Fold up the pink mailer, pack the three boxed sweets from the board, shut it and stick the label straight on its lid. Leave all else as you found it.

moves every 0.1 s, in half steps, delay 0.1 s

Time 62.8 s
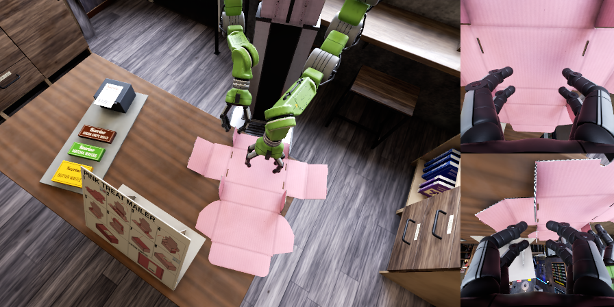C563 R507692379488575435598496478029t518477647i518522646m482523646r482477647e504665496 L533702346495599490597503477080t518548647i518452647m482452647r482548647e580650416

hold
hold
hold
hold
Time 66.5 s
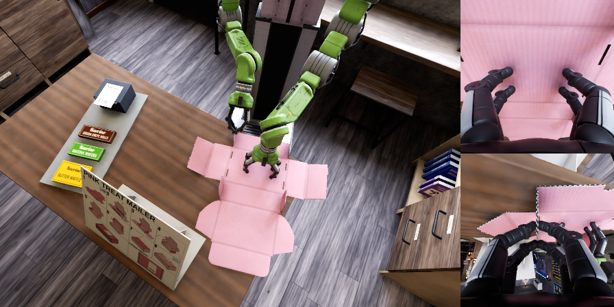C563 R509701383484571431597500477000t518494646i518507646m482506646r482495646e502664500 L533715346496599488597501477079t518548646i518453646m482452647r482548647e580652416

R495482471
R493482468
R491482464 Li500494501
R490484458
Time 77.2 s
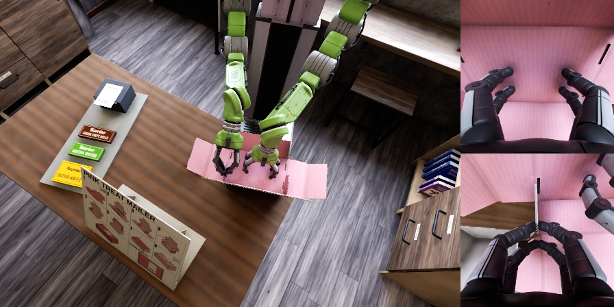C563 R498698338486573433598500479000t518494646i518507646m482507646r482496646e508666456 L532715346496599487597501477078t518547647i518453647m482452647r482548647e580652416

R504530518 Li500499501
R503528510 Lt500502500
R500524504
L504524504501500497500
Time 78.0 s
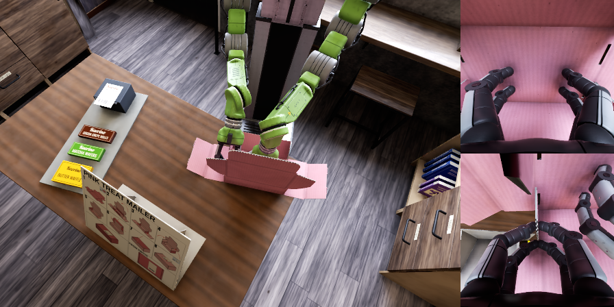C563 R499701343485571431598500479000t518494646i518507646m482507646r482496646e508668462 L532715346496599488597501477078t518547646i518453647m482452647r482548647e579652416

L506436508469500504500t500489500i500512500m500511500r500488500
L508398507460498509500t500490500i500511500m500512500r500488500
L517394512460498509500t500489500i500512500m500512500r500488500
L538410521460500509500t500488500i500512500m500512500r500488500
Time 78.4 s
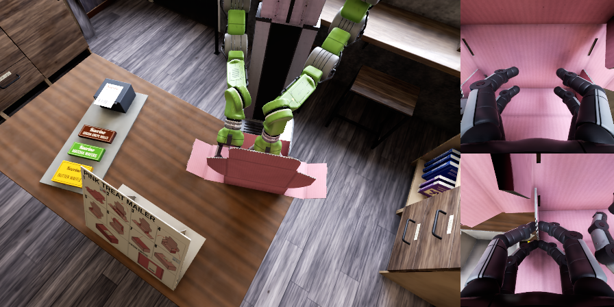C563 R499702342485571431598500479000t518494646i518507646m482507646r482496646e508668462 L533704346493595470597500478058t518537647i518463647m482462647r482537647e585655426

L562426529460500509500t500495500i500504500m500505500r500496500
Rt501513494i499482491 L585448540460498509500t500494499i500510498m500510498r500490498
L593466543460498509500t500497500i500503500m500503500r500497500
Ri499482492 L593490543460498509500t500497499i500504499m500504499r500496499
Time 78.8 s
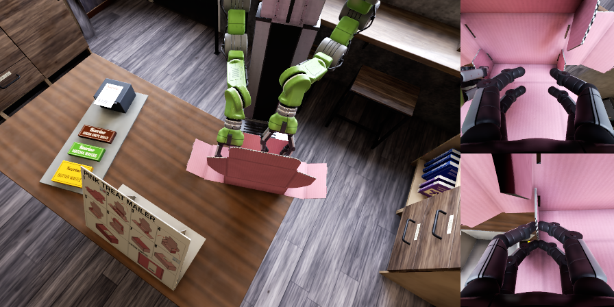C563 R499702342485571431598500479000t518494646i518507646m482507646r482496646e508668462 L545687352487582444598501478038t518527647i518473647m482473647r482527647e599659444

Ri499482492 L581504537462498508500t500492498i500510497m500510497r500490497
Ri499482492 L550508524475498504500t500498500i500503500m500503500r500498500
Ri499481491 L518504509t500495499i500508498m500508498r500492498
Ri499481491 L502502499t500503501i500495502m500496502r500504502
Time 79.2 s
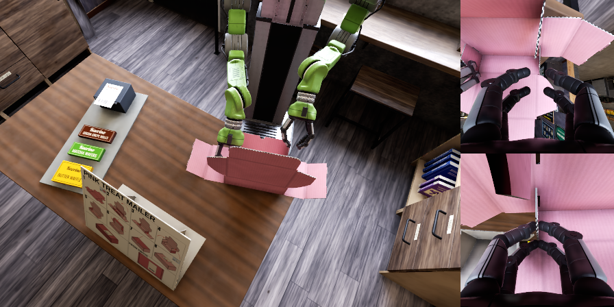C563 R499702342485571431598500479000t518494646i518507646m482507646r482496646e508668462 L560686359483565426598501478022t518520645i518482645m482481645r482519645e615661465

Ri499481491
Ri499481491
Ri499481491
Ri499481491
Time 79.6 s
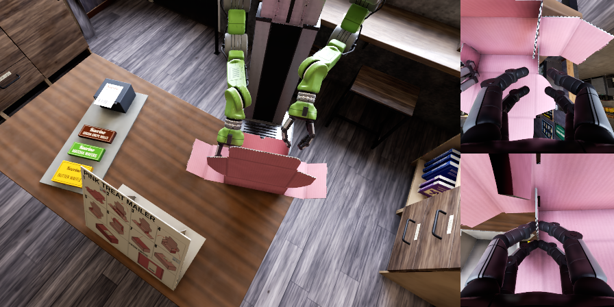C563 R499702342485571431598500479000t518494646i518507646m482507646r482496646e508668462 L560686359484565425598500479029t518523646i518477647m482478647r482522647e616661466

Ri498481491 Lm500499500
Ri498481491
Ri498481491
Ri498481491
Ri498481491
Ri498481491 L499502498
Ri498481491
Ri498481491 L497502499
Ri498481491 L497500499
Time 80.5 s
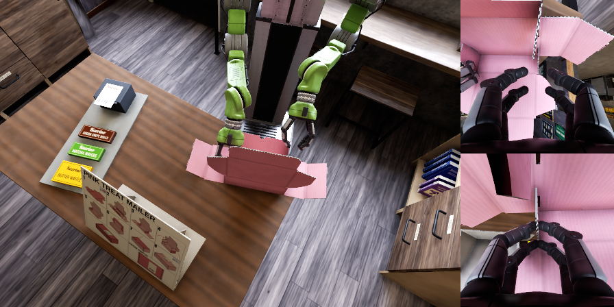C563 R499702342485571431598500479000t518494646i518507646m482507646r482496646e508668462 L560686359484565426598500479030t518523646i518477647m482477647r482523647e616661466

Ri498481491
Ri498481491
Ri498481491e501488502 L500510500498500501500e504488504
Ri498481491 L498528501
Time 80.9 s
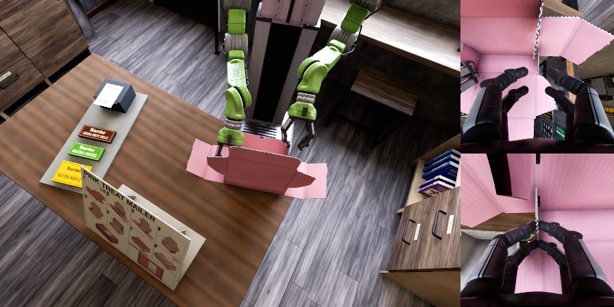C563 R499702342485571431598500479000t518494646i518507646m482507646r482496646e508668462 L560686359484565425598500479030t518523646i518477647m482477647r482523647e616661465

Ri498481491 L496544500
Ri498481491 L496550500500498500500
Ri498481491 L497536499t500496500i500505500m500505500r500495500
Ri498481491 L500518500
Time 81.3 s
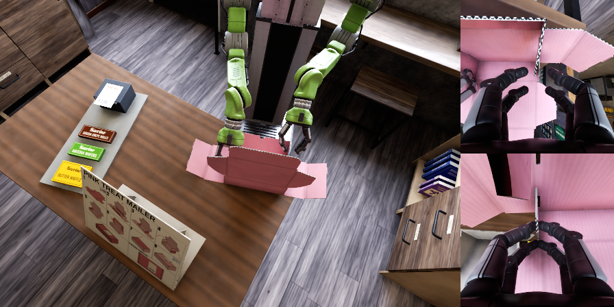C563 R499702342485571431598500479000t518494646i518507646m482507646r482496646e508666462 L560695359484564425598500480030t518523646i518477647m482477647r482522647e616661466

Ri498481491 Lt500496500i500505500m500505500r500495500
Ri498481491 L503500501t500496500i500505500m500505500r500495500
Ri498481491 L504500500t500496500i500505500m500505500r500495500
Ri498481491 Lt500496501i500505500m500505500r500495500
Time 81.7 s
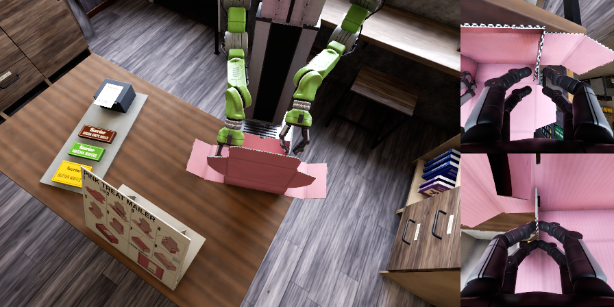C563 R499702342485571431598500479000t518494646i518507646m482507646r482496646e508666462 L560696359484564425598500480017t518517646i518484647m482484647r482516647e617661466

Ri498481491 L502500499t500496501i500505500m500505500r500495500
Ri498481491 L502500499t500495500i500505500m500505500r500495500
Ri498481491 L502500499t500494500i500505500m500506500r500495500
Ri498481491 L502500499t500494500i500506500m500506500r500495500
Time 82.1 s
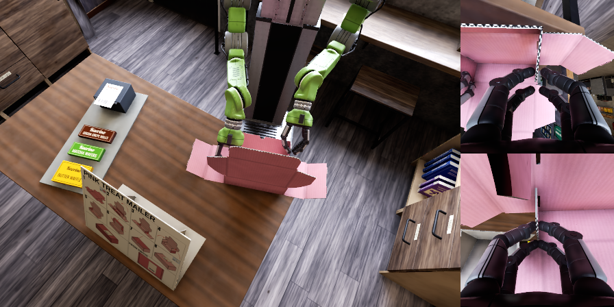C563 R499702342485571431598500479000t518494646i518507646m482507646r482496646e508666462 L561696358484564425598500480008t518512647i518489647m482489647r482511647e617661467

Ri498481491 L502500499t500495500i500506500m500506500r500495500
Ri498481491 Lt500497498i500504498m500504498r500496498
Ri498481491 Lt500493496i500512494m500511494r500489494
Ri498481491 Lt500488493i500518490m500517490r500483490
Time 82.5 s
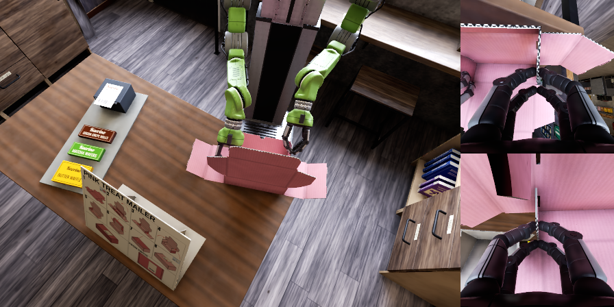C563 R499702342485571431598500479000t518494646i518507646m482507646r482496646e508666462 L561696358484564425598500480000t518508647i518492647m482494647r482507647e617661467

Ri498481491 Lt500487493i500519490m500518490r500482490
Ri498481491 L497500495t500487493i500519490m500518490r500482490
Ri498481491 L495500485t500487494r500482491
Ri498481491 L492502475
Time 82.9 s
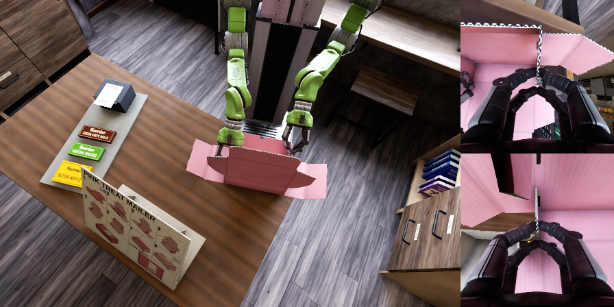C563 R499702342485571431598500479000t518494646i518507646m482507646r482496646e508666462 L561696358484564425598500480000t518507646i518493646m482495646r482505646e616661467

Ri498481491 L491506469
Ri498481491 L492510466
Ri498481491 L492514466
Ri498481491 L493518468
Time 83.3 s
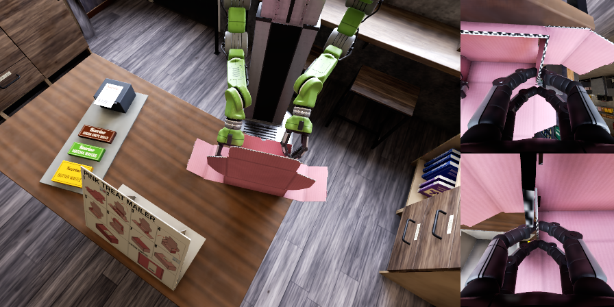C563 R499702342485571431598500479000t518494646i518507646m482507646r482496646e508666462 L559697351484564425598500480000t518507646i518494646m482495646r482505646e613663462

Ri497481491 L494522470
Ri497481491 L494526474
Ri497481491 L496528479
R501514502494500501500i497481491 L498526487
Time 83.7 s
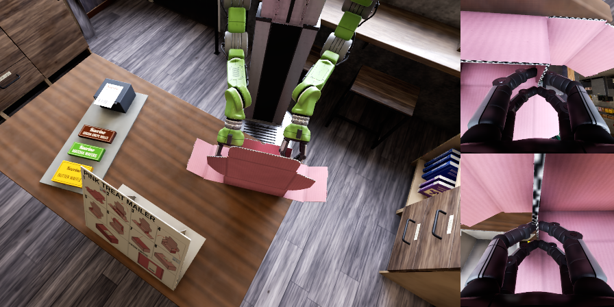C563 R499702342485571431598500479000t518494646i518507646m482507646r482496646e508666462 L558701345484564425598501480000t518507646i518494646m482495646r482505646e609664457

R499514503482500504500i497481491 L500524496
R500514504472498507500i497481491 L502522504
R499514503466498508500i497481491 L503518505
R504518500472508507500i497481491
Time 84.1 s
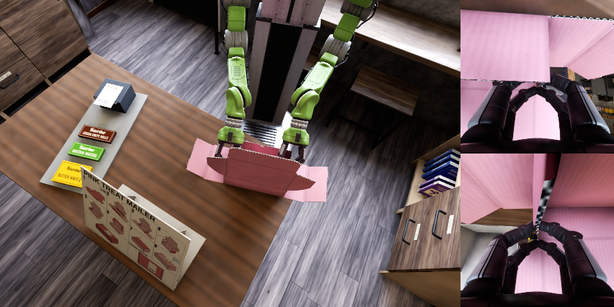C563 R499701343484559421598500480000t518494646i518507646m482507646r482496646e508668467 L557703344484564424598501480000t517507646i518494646m482495646r482505646e608665456

R512518496487524504500i497482491
R519518493495538503500i497482492
R520520490498544501500i497482492
R515518490498536501500i497482492
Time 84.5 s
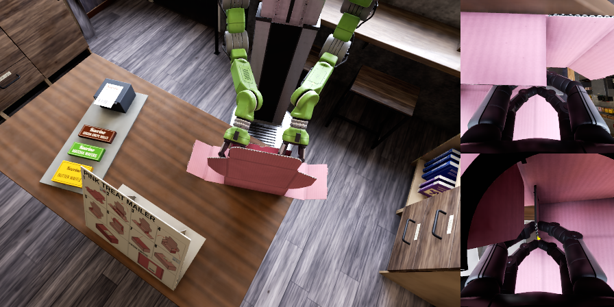C563 R501701342467550420592500462000t518494646i518507646m482507646r482496646e508670469 L557704344484564424598501480000t517507646i518494646m482495646r482505646e608665456

R507518492i497482492
Ri497482492
R496518500503502501500i497482492
Ri497482492
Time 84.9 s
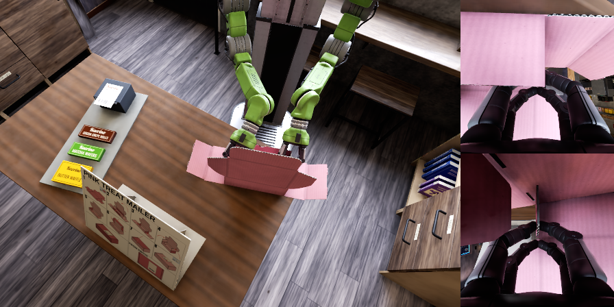C563 R503702341458549424587499451000t518494646i518507646m482507646r482496646e510670463 L558704344484564424598501480000t517507646i518494646m482495646r482505646e608665456

Ri497482492 Li499518491
Ri497482492
Ri497482492 L499502498500500500500t501487494i499518491
Ri497482491 Li499518491
Ri497482491 Li499518491
Ri497482492 Li498518491
Ri497482492 L499502498i498518491
Ri497482492 Li498518491
Li498518491
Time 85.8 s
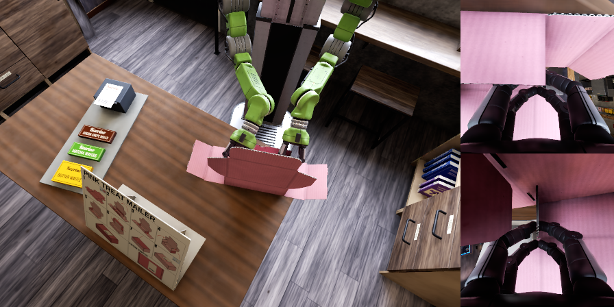C563 R503702341457549424587500451000t518494646i518507646m482507646r482496646e510670463 L558703344484564425598501480000t518507646i518494646m482495646r482505646e608665456

Rm500483491r500518490 Lm500517490r500483490
Rt501517491i500476487m500477487r500524485 Lt501490496i500513494m500511494r500488494
Rt501527482i500463474m500464473r500537471 Lt500497499i500504499m500502499r500498499
Rt501531478i500457467m500459466r500542464 Lt500501500i500499500m500497500r500503500
Rt501531478i498457466m500458466r500542464 Lt500501500i500499500m500497500r500504500
R497516499i498457466 Lt500502500i500498500m500496500r500504500
Ri498457466m500459467 Lt500502499i500498499
Ri498457466 Lt500506499i500494499m500493500r500506500
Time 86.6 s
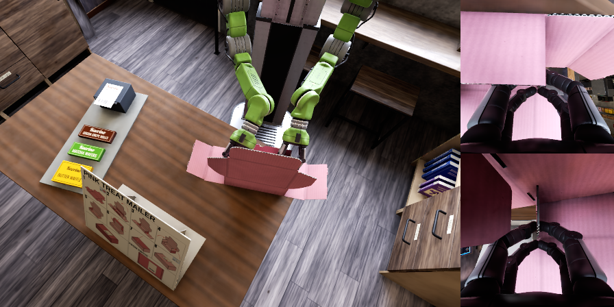C563 R503702341457549424587500451000t518495645i518507645m482506645r482497645e510670463 L558704344484564425598501480002t518509647i518491646m482491646r482509646e608665456

Ri498457466 Lt500511500i500488500m500488501r500511501
Ri498457466 Lt500511501i500488501m500488501r500512501
Ri498457466 Li500491501
Ri498457466
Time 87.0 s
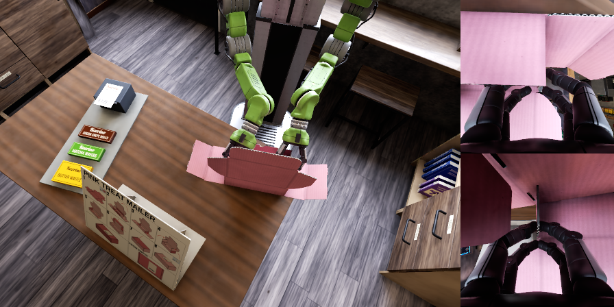C563 R503702341457549424587500451000t518495645i518507645m482506645r482497645e510670463 L557704343484564424598501480022t518520647i518481646m482480647r482519646e608665456

Ri498457466
Ri498457466
Ri498457466
Ri498457466
Ri498457466
Ri498457466 L500490500t500503500i500497500m500498500r500502500
Ri498457466 L499456503502500499500t500509500i500492500m500492500r500508500
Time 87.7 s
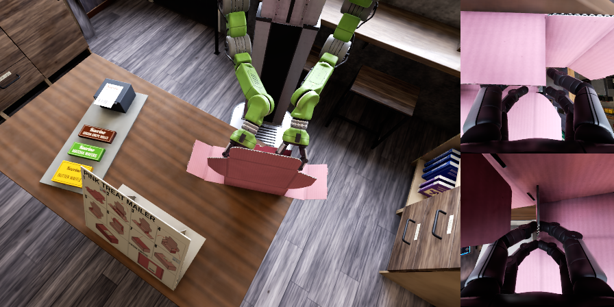C563 R503702341457549424587500451000t518495645i518507645m482506645r482497645e510670463 L558704344484564424598501480029t518523647i518477646m482477647r482523647e608665456

Ri498457466 L505430502506494504500t500513500i500487500m500487500r500513500
Ri498457466 L523440497524470521500t500516500i500483500m500483500r500517500
Ri498457466 L543464492544444538500t500517500i500482500m500482500r500518500
Ri498457466 L553478489555432546500t500517500i500482500m500482500r500518500
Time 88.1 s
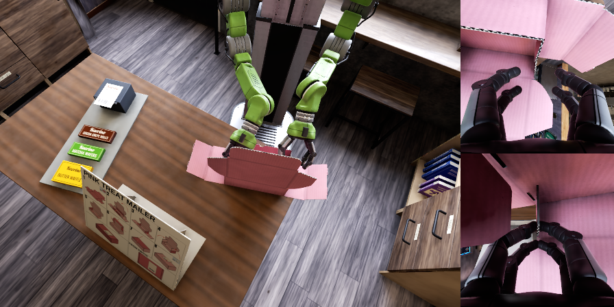C563 R503702341457549424587500451000t518495645i518507645m482506645r482497645e510670463 L561693344487570430599512494061t518539647i518462647m482462647r482538647e607662455

Ri498457466 L555480488558428549500t501517500i500482500m500482500r500518500
Ri498457466 L556482487558428549500t501517499i500482499m500482499r500518499
Ri498457466 L559486484556430550500t500517499i500482499m500482499r500518499
Ri498457466 L556496478555430548500t500514500i500484500m500484500r500516500
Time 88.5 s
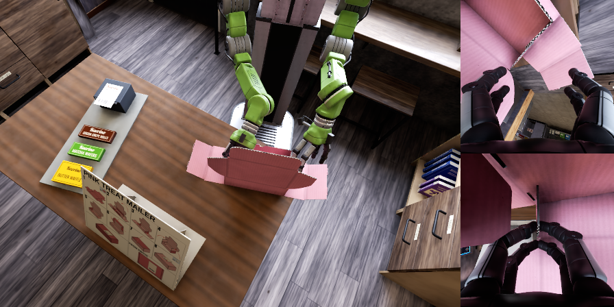C563 R503702341457549424587500451000t518495645i518507645m482506645r482497645e510670463 L572689343487589456578536551107t519562647i518439647m482439647r482561647e602655443

Ri498457466 L549508473558434549500m500490500r500510500
Ri498457466 L527526473559450555500t500504500i500496500
Ri498457466 L504542476559468564500
Ri498457466 L481548485558484576500
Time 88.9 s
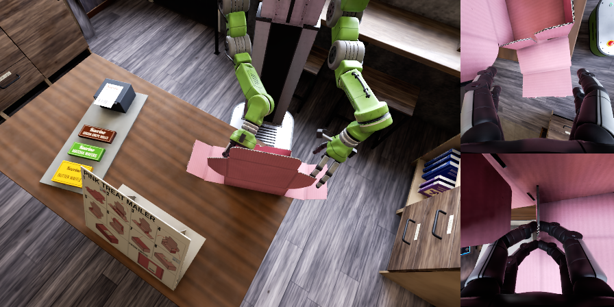C563 R503702341457549424587500451000t518495645i518507645m482506645r482497645e510670463 L580693339463592485535528589126t519574647i518426647m482426647r482574647e603646426

Ri498457466 L472546489554494580500
Ri498457466 L472538494544498570500
Ri498457466 L474532497536500558500
Ri498457466e501500497 L475530499530500552500e524508423
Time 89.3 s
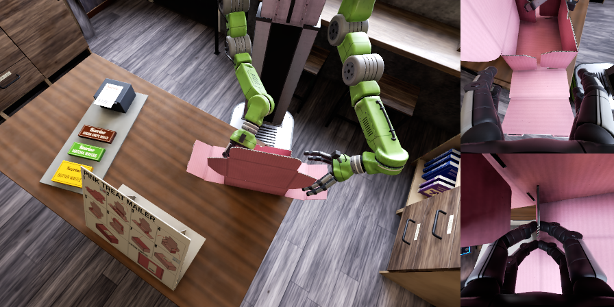C563 R503702341457549424587500451000t518495645i518507645m482506645r482497645e510670463 L574700337422562512521508597126t519574647i518426647m482426647r482574647e611643406

Ri498457466e501498497 L482522500521500537500e517512445
Ri498457466
Ri498457466
Ri498457466 L497500504
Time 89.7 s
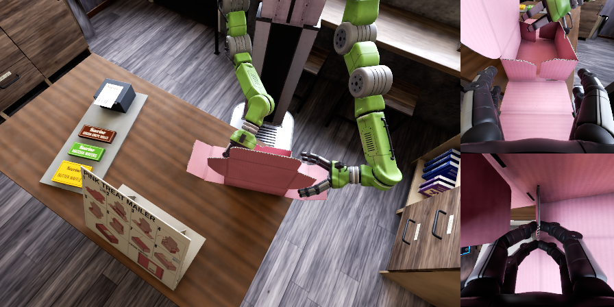C563 R503702341457549424587500451000t518495645i518507645m482506645r482497645e510670463 L571703337411542518520500598126t519574647i518426647m482426647r482574647e614644394

Ri498457466 L496500502500500500500
Ri498457466 L498500501t500503499i500497499m500498499r500502499
Ri498457466 Lt500511494i500489494m500489494r500511494
Ri498457466 Lt500520487i500479488m500479488r500521488
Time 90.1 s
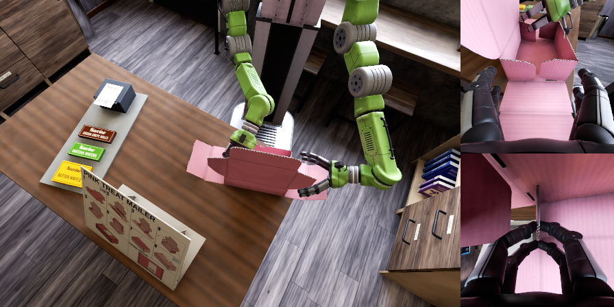C563 R503702341457549424587500451000t518495645i518507645m482506645r482497645e510670463 L571703337411542518520500598126t519576646i518424646m482425646r482575646e614644394

Ri498457466 Lt500523483i500476484m500476484r500524484
Ri498457466 Lt500516486i500482487m500482487r500518487
Rr500541464
Rt501530479m500460467 Lt500502498
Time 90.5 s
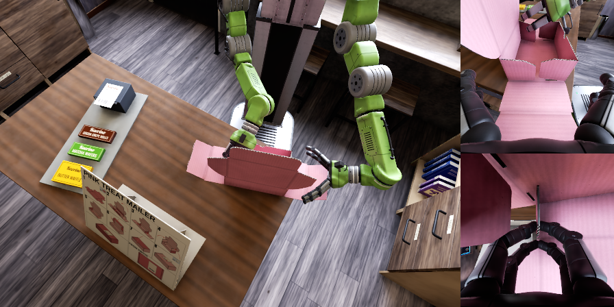C563 R503702341457549424587500451000t518495645i518507645m482506645r482497645e510670463 L571703337411542518520500598126t519600628i518400630m482400631r482600631e614644394

Rt501529479m500461467r500540464
hold
Rm500460467 L488506504
Rr500541465 L477516507
L469524509
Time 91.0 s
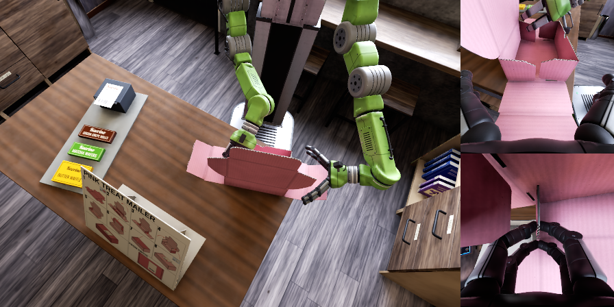C563 R503702341457549424587500451000t519495645i518507645m482506645r482497645e510670463 L569704338411542518520500598126t519601627i518398629m482398629r482602629e614644394

Rt500530479 L467524510
L464522509
Ri498457466m500459468r500542465 L458522510
Ri498456466 L456520511
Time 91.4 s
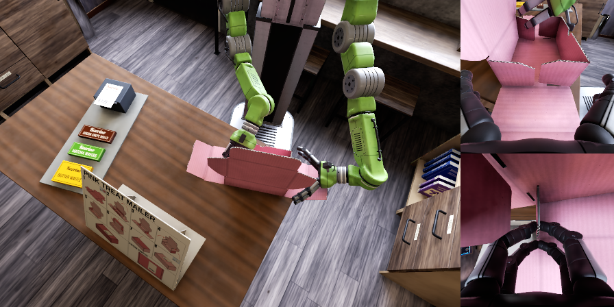C563 R503702341457549424587500451000t518495645i518507645m482506645r482497645e510670463 L562709339411542519521500598126t519601627i518398629m482398629r482602629e611647395

Ri498456465m500459467 L456520511t500499501i500501501m500501501r500499501
Ri498456465 L470514506t500493506i500508505m500508505r500492505
Ri498457465 L487506500t500488509i500513508m500513508r500487508
Ri498457465 L497500495t500489508i500512508m500511507r500488507
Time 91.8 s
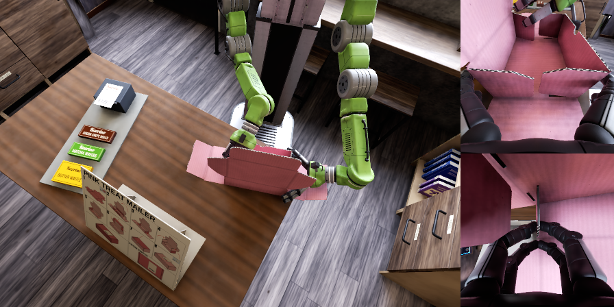C563 R503702341457549424587500451000t518495645i518507645m482506645r482497645e510670463 L555713341411542519520500598126t519597631i518403632m482403632r482597632e607649396

Ri498456465 Lt500488508i500511507m500510506r500489507
Ri498457466 L496500497t500500499i500497498m500510507r500489508
Ri498457466 L497504499t500501499m500513508r500488508
Ri498457465 L496506500t500496502i500509505m500505502r500496502
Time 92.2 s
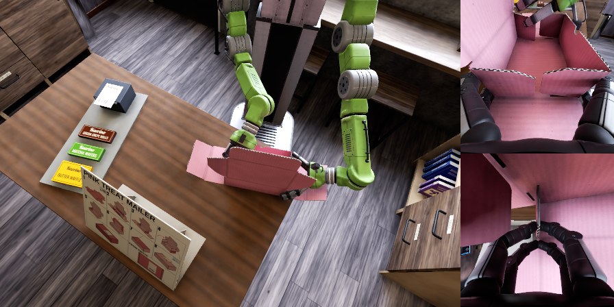C563 R503702341457549424587500451000t518495645i518507645m482506645r482497645e510670463 L555713340411542519521500598126t518591635i518409636m482414640r482586640e607649396

Ri498457465 L496506502t500491506i500515508m500507503r500492503
Ri498457465 L496506502t500490506i500515508m500508503r500490504
Ri498457466 Lt500491505m500510504r500488505
Ri498457465 Lt500492504i500512506m500511505r500486506
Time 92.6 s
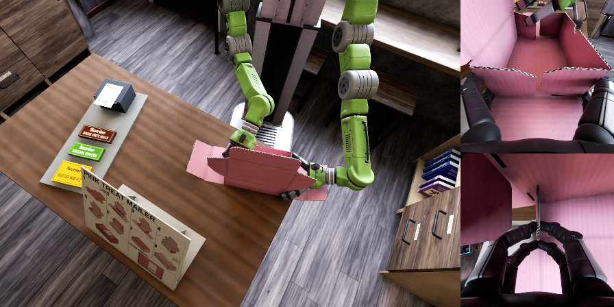C563 R503702341457549424587500451000t518495645i518507645m482506645r482497645e510670463 L555713339411542518520501598126t519587638i518414639m482417641r482586640e607649395

Ri498457465 Li500513506m500512505r500484507
Ri498457465 Lt500493503i500514506m500514505r500482507
Ri498457466 Lt500492504i500515507m500515506r500481508
Ri498457466 Lt500491504i500515507m500516506r500479508
Ri498456465 Li500517507m500518506r500477508
Ri498456465 Lt500490505i500518508m500520507r500475509
R497516508i498457466 L497506508t500489505i500519508m500521507r500474509
R499516516i498457466 L498506514t500488505i500520508m500523508r500472509e499512516
R503516523502502499500i498456465 L501506520501502497500t500487505i500522508m500525508r500471509e500518522
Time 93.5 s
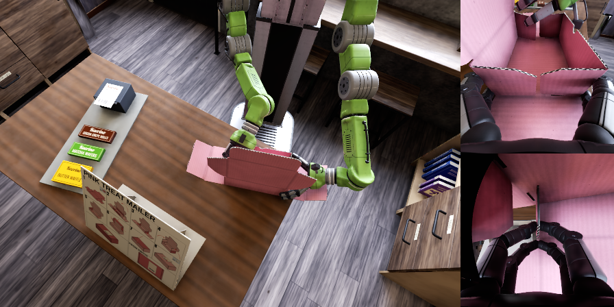C563 R503702341457549424587500451000t518495645i518507645m482506645r482497645e510670463 L555713339411542518520501598126t519584639i518416639m482418641r482585640e607649395

R505516529i498456465 L503506523t500487506i500523509m500526509r500470510e501520524
R504516522503502501500i498456465 L503506519e499514516
Ri498456465 L500506513
Ri498456465
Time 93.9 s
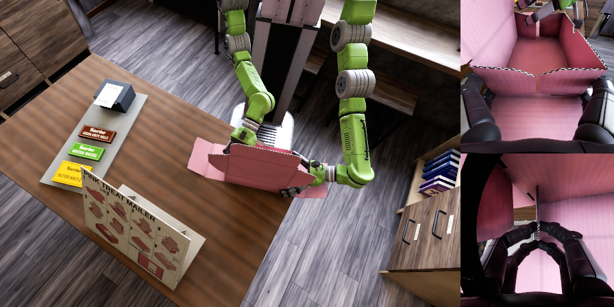C563 R503702344456549424586499449000t518495645i518507645m482506645r482497645e510670466 L556713342411542519521500598126t519584639i518417639m482418641r482584640e607652399

R501516506i498456465 L498506505
Ri498456465
Ri498456465 Li500521508m500527508r500469509
Ri498456465 B500501494
Rt501530480i498456465 B501501480
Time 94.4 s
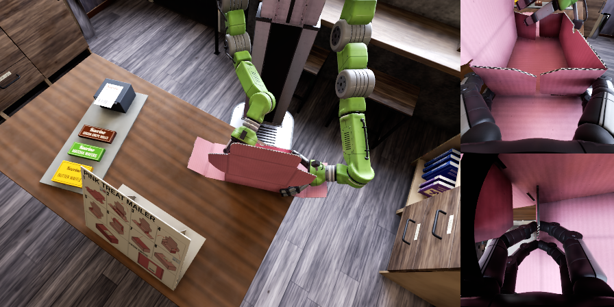C563 R504702344456549425586499449000t518495645i518507645m482506645r482497645e510670466 L556713343411542519521500598126t519584639i518417639m482418641r482584640e607652399

Ri498457465 Lr500471509 B503502462
Ri498457465 B504503447
Ri498457465 B505505437
Ri498457465 B505505433
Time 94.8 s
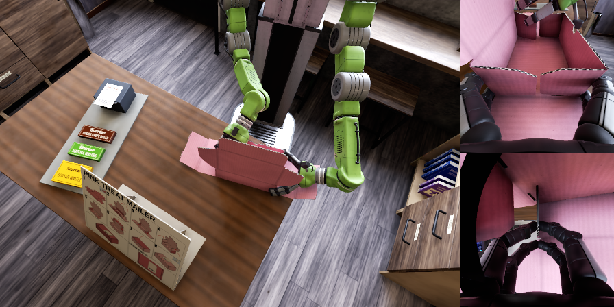C563 R492702350449549429581499441000t518495645i518507645m482506645r482497645e509670470 L544713343413542527530500595126t519584639i518417640m482418641r482584640e600652394

Ri498457465 Li500519508r500470510 B505504434
R498516505i498457465 B504503442
Ri498457465 B503503456
Ri498457465 Lr500468510 B502502473
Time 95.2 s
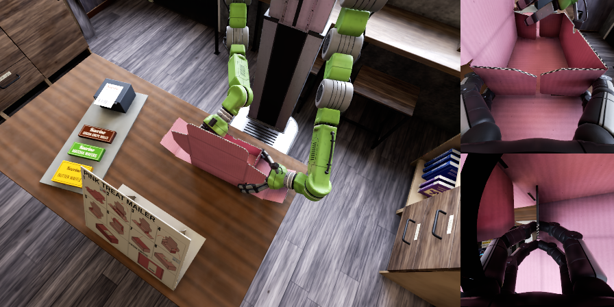C563 R470702362437549440569499427000t518495645i518507645m482506645r482497645e509670477 L520713345420542543547500588126t519584639i518417639m482418641r482584640e585652386

Ri498457465
Ri498457465
Ri498457465
Rt501530479i498457465
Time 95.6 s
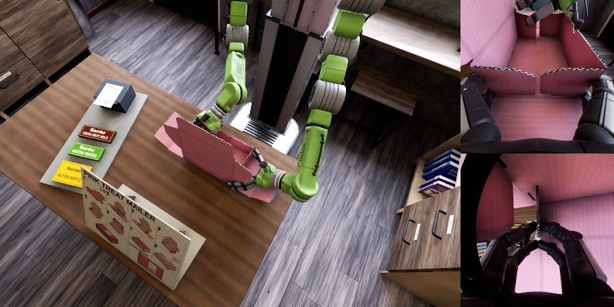C563 R465702366434549443565499424000t518495645i518507645m482506645r482497645e510670479 L514713347422542547552500586126t519584639i518417639m482418641r482584640e581652384

Ri498457465
Ri498457465
Ri498457465 Lt499487505i500518507m500527508
Ri498457465
Ri498457465
Ri498457465 Lr500467510
R498500501500500500500i498457465 L498500501500500500500
Ri498457465
Ri498457465
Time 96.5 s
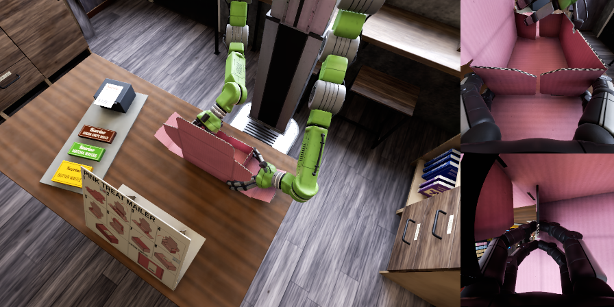C563 R464701366434549443565499424000t519495645i518507645m482506645r482497645e510670479 L514713347422542547552500586126t518584639i518417639m482418641r482584640e581652384

Ri498457465
Ri498457465 L502500504
Rt500523485i498465476m500467477r500534475
Rt500508496i500487494m500488494r500512494 Lt500488505i500517507m500529508
Rt500499500i500501500m500501500r500499500
Rt500499500i500502500m500503500r500497500
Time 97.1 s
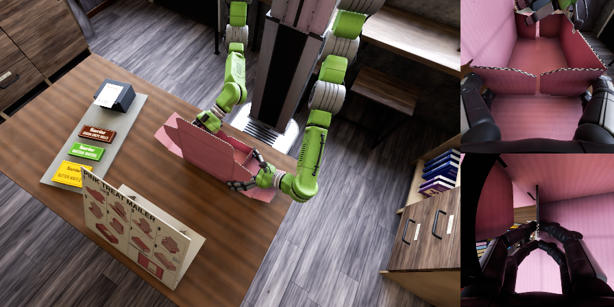C563 R464701366434549443565499424000t519494645i518507646m482506645r482496646e510670479 L514713347422542547552500586126t518583639i518417639m482418641r482584640e581652384

Rt500499500m500503500r500497500
Rt500498500i500502500m500503500r500497500
Rt500494500i500505500m500506500r500493500
Rt500487500i500512500m500511500r500486500
